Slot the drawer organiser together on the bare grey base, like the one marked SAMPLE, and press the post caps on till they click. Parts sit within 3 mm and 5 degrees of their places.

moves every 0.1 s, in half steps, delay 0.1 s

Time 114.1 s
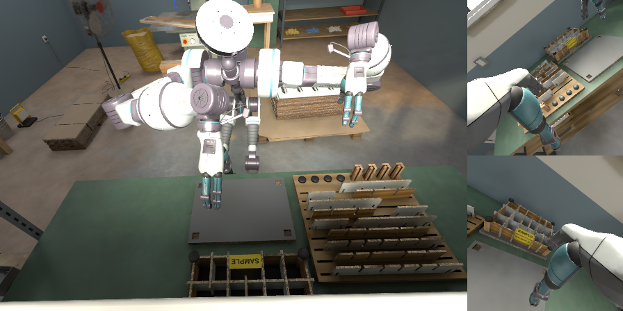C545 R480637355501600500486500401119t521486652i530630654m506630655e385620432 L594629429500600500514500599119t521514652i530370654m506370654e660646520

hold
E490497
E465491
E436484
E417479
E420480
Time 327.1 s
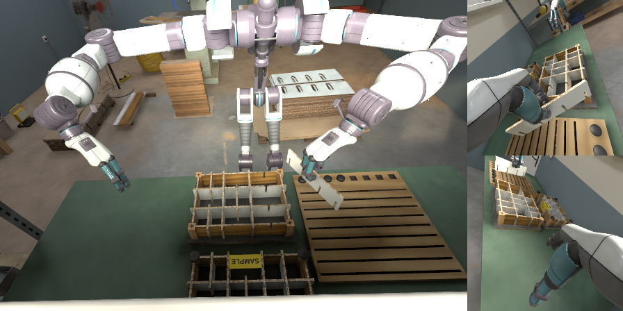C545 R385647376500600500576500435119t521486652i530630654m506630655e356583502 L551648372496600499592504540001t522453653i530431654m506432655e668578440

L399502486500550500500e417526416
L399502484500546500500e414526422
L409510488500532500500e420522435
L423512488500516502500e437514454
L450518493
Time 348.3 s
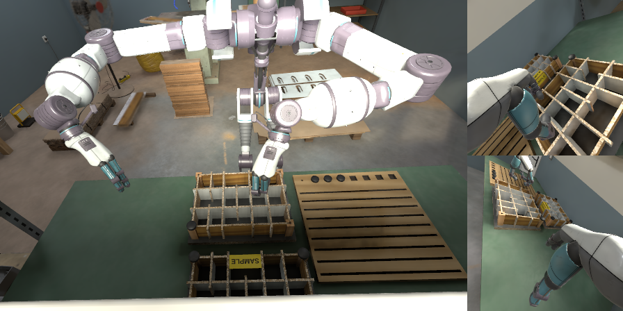C545 R385647376500600500576500435119t521486652i530630654m506630655e356583502 L517658368498600497538503593023t524472633i525412635m508446592e641593419

L609504560502480498500e587500568
L608502558502480498500e583496572
L609504560500480498500e581496579
L609504560500480498500e580494585
L608504558500480498500e575494591
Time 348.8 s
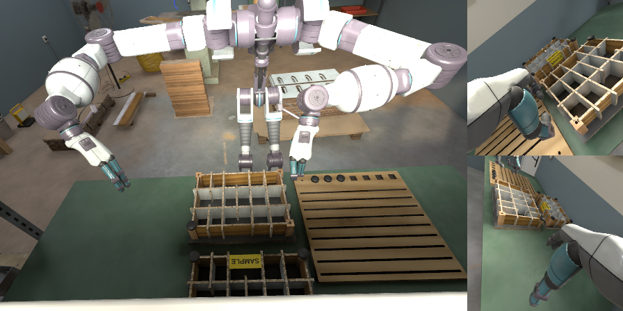C545 R385646376500600500576500435119t521486652i530630654m506630655e356583502 L550657385498600496518505598023t524472633i525412635m508446592e670592443

L602512557502482498500e569498592
L585526546502482500500e553504580
L563548534502484498500e535514557
L534564516500488498500e512522524
L511576506500492498500
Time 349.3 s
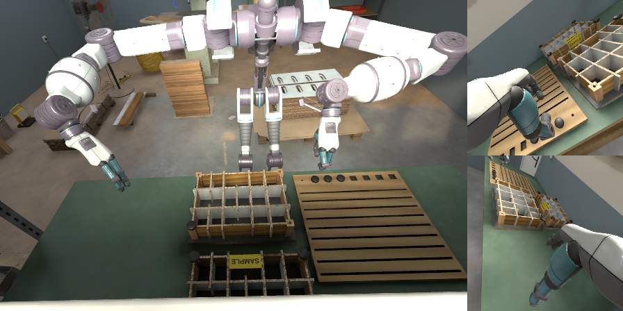C545 R386646377500600500576500435119t521486652i530630654m506630655e356583502 L571662396498600495503505600023t524472633i525412635m508446592e682594460

L500578500
L498572498500498500500
L500558500
L500540502e495514495
L500520502
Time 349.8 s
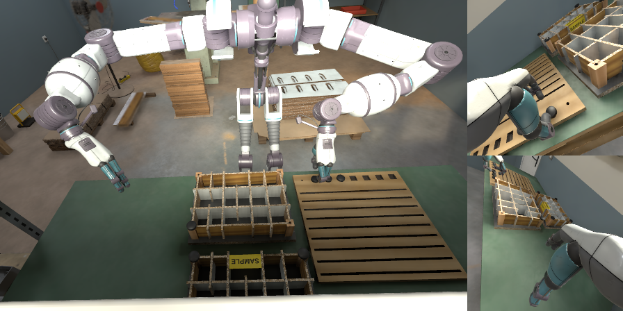C545 R385647376500600500576500435119t521486652i530630654m506630655e356583502 L572681396499600496499504600023t524472633i525412635m508446592e681603460

hold
hold
hold
L502516500
L502530500500500498500
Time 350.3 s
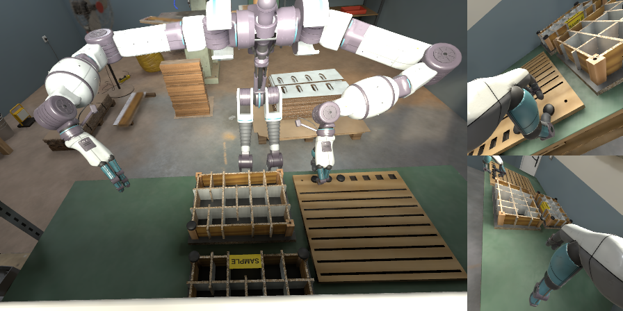C545 R385647376500600500576500435119t521486652i530630654m506630655e356583502 L572684397499600495499505600023t524472633i525412635m508446592e680603459

L502534500
L500528498t500499500i500502500
L500518500t500496500i501505500
hold
Lt500496501i500505500
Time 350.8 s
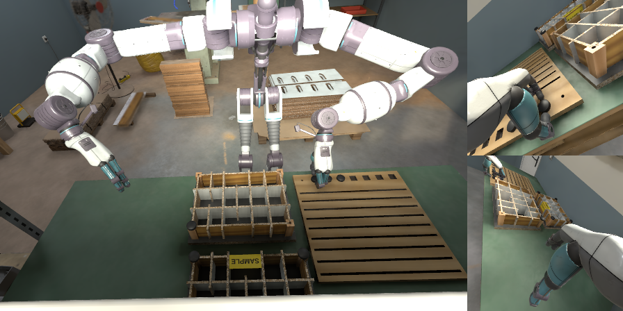C545 R385646376500600500576500435119t521486652i530630654m506630655e356583502 L573690397500600496500504600020t524471632i525415635m508446592e680606459

Li500505500
Li500499500
Lt501496501
Li500498500
Lt501496500
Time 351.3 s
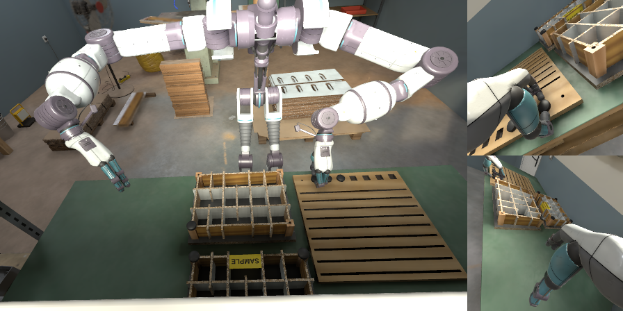C545 R385647376500600500576500435119t521486652i530630654m506630655e356583502 L573690397500600496500504600016t524468633i526416635m508446592e680606459

hold
Lt500496500
L500506498t500497501
Lt500500501i500502500
Lt501495499i501507498m500500497
Lt502490496i502513495m500501496
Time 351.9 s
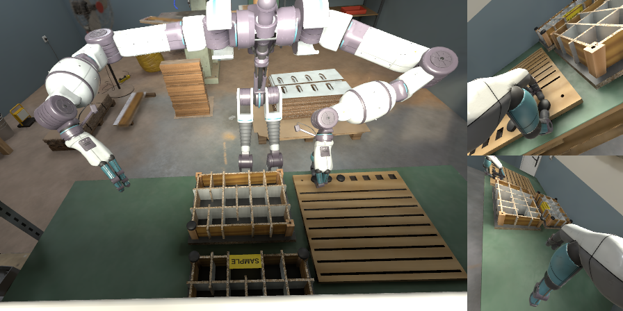C545 R385647377500600500576500435119t521486652i530630654m506630655e356583502 L573690397500600496500504600013t524464633i526416635m508446592e680606459

Lt502487495i502513494
L500502498t502486495i502513495m500500496
L500488498m500500496
L500466498m500500496
L500432500t501488496i502511496m500500496e508466501
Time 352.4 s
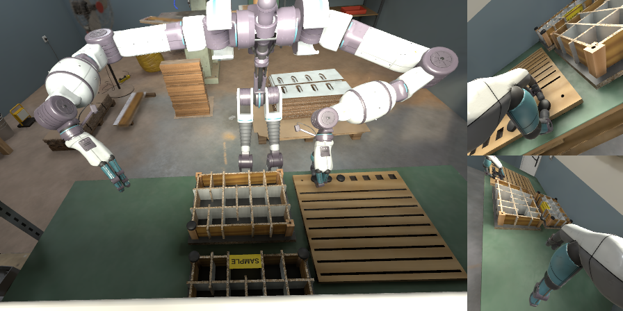C545 R385647376500600500576500435119t521486652i530630654m506630655e356583502 L573689397500600496500504600011t524464633i526419634m508446586e680605459

L498408502t501492497i501508497m500500496e508454499
L486396500t501494497i501506498m501500496e500454488
L464402500500502500500t501492497i501507498m501499497e489464470
L426434495502510500500t501491496i501509497m500499498e461482436
L396470494502518498500t501489496i502510496m500498498e437500410
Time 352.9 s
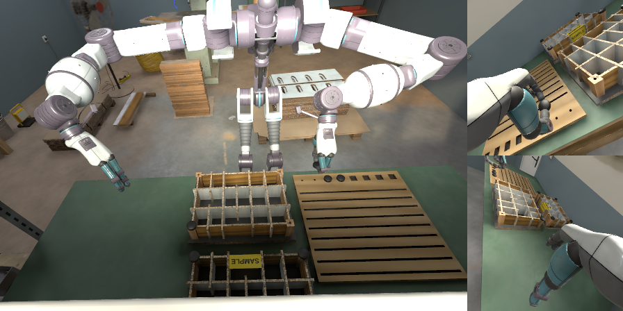C545 R386646377500600500576500435119t521486652i530630654m506630655e356583502 L567664397499600495501505600011t524464633i526418635m509446580e677596453

L380490491502522498500i502511496e424508401
L377500492502524500500t501487495i502512495e419512408
L377500494502526500500i502513495e417510416
L379500497502528500500t502485494i503514495e414508422
L379498495502528502500e411508429
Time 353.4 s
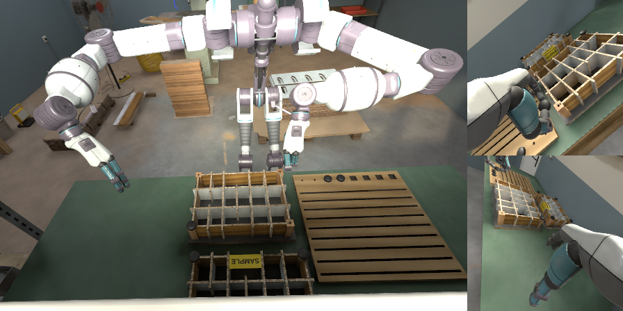C545 R385647376500600500576500435119t521486652i530630654m506630655e356583502 L538663395500600497520503598012t524464633i526419635m509444579e659598433

L379500495502526502500i502514494e410508435
L379500493500526502500e407506441
L379500495500526500500e404504444
L379500495502526500500e403502450
L377500494502528502500e402500456
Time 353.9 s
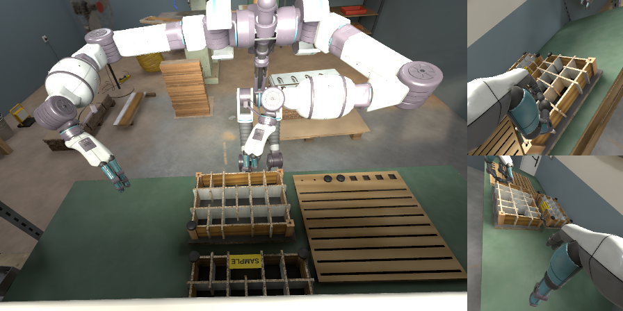C545 R385647376500600500576500435119t521486652i530630654m506630655e356583502 L502662394500600499546501589012t524464633i526419635m509444579e627599412

L379500495502528502500e403500462
L381502495500526502500e402502466
L383500493500524502500e401500472
L387504494500522500500e404504479
L402510493500514502500e415510487
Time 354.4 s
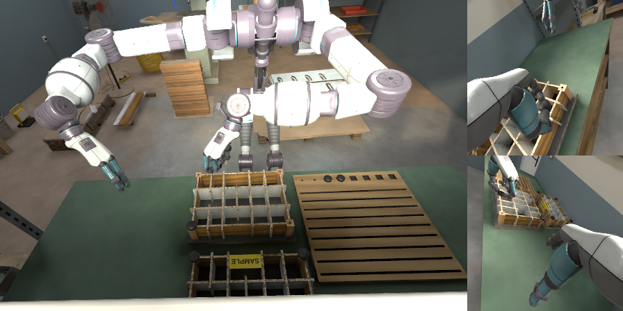C545 R385647376500600500576500435119t521486652i530630654m506630655e356583502 L469663394500600501567499575012t524464633i526419635m509444579e599598404

L423522497500506502500e432518492
L458530497500502502500e462522497
L486530498
L501518496
Lt502488495i502510496
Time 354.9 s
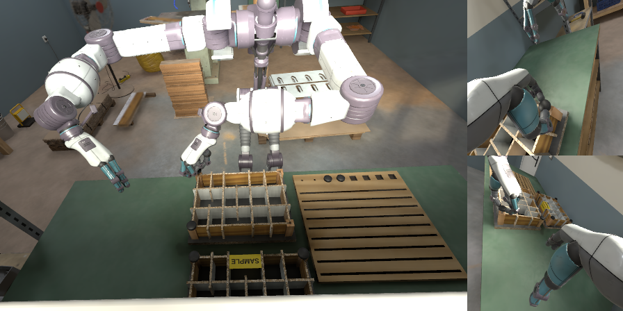C545 R385647376500600500576500435119t521486652i530630654m506630655e356583502 L455668393500600501570499571012t524464633i526419635m509444578e589602403

Lt501493497i501506498m500500499
hold
L500502500
L500504500i501506498
L500506500
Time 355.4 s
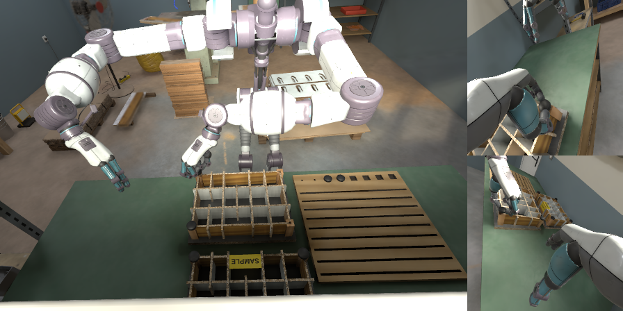C545 R385647376500600500576500435119t521486652i530630654m506630655e356583502 L455669393500600501570500571012t524464633i526419635m509444578e589603403

L500506500
L500506500
L500506500
L500508500
L500510500
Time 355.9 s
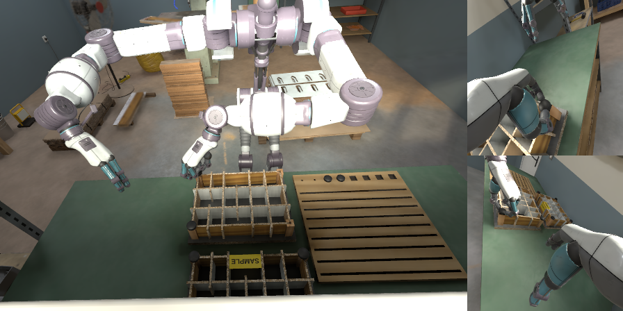C545 R385647376500600500576500435119t521486652i530630654m506630655e356583502 L455671393500600501570500571012t524464633i526419635m509444578e589604404

L500508500
L500504500
hold
hold
hold
L500502500t501495498i501504498m500500501
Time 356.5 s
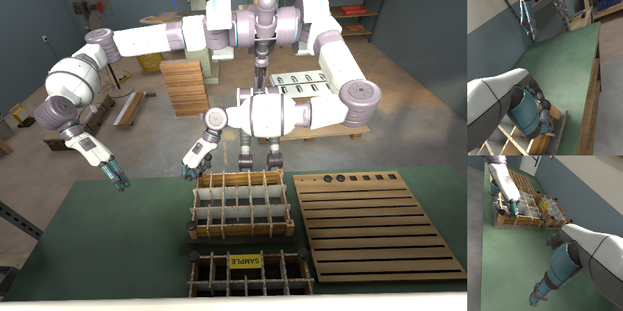C545 R385647376500600500576500435119t521486652i530630654m506630655e356583502 L455672393500600501570500571012t524464633i526419635m509444578e589605404

Lt500498499i500502499m500500501
Lt500501500i499500500m500500499
Li500499500m500500499
Lt500501500
Lt500501500i500499500
Lt500503500i500497500
